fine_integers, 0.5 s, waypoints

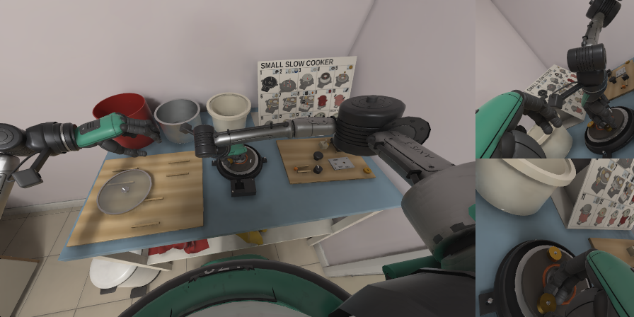R 455 -45 49, 1 0 -100, 69 -73 0, 14, tips 10 32 124, 24 63 125, 6 60 124, -10 42 56, -22 42 51. L 426 175 198, 20 -54 -81, -27 77 -58, 46, tips 15 -16 125, 24 -77 125, 6 -77 125, -10 -40 66, -21 -39 60. Base. Head -9 48. Camera 102 -13 512, 61 -10 -79, -16 -99 1
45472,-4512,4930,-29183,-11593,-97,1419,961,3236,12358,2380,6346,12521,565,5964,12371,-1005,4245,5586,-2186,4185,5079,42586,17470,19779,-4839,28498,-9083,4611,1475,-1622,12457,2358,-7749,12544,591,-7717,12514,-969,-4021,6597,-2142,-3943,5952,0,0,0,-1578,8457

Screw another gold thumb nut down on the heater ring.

45520,-4208,4995,-31374,-1563,-28,14,1628,4709,11966,2229,5384,12310,568,5545,12231,-1005,4342,5587,-2129,4143,5117,42620,17483,19749,-4842,28500,-9101,4608,1503,-1597,12458,2358,-7669,12542,588,-7637,12510,-973,-4017,6573,-2124,-3945,5963,-10,-5,3,-1574,8457
